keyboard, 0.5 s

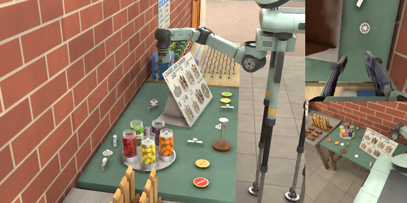R 55 724 2002, 1 100 0, -97 1 23, 50. Base. Camera 848, 0 40 92, 100 1 0

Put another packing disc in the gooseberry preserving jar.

> a48 f39 s67
